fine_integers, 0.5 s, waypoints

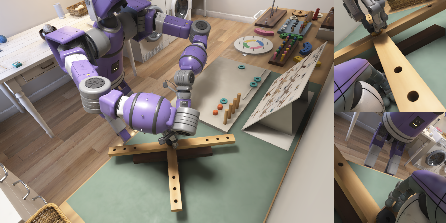R 537 -188 109, -1 2 -100, -91 42 1, 47, tips 15 16 124, 23 77 126, 6 77 125, -10 40 66. L 471 -58 19, -13 -11 -98, -65 76 0, 20, tips 15 -29 124, 24 -64 125, 6 -65 125, -10 -40 66. Base. Camera 876 -542 736, -49 52 -70, 79 61 -10
53694,-18815,10863,-16898,26422,292,4651,1507,1574,12391,2341,7738,12557,607,7711,12489,-1011,4039,6618,47103,-5790,1854,10304,-27913,898,2024,1521,-2928,12407,2398,-6444,12497,621,-6461,12520,-1001,-4041,6630,0,0,0

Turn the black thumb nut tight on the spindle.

53736,-18909,10913,-20243,24167,86,4356,1507,1924,12491,2341,7338,12557,606,7402,12537,-1010,4039,6628,47098,-5797,1886,10303,-27916,906,2052,1530,-2920,12406,2402,-6451,12499,622,-6394,12502,-999,-4041,6640,4,9,0
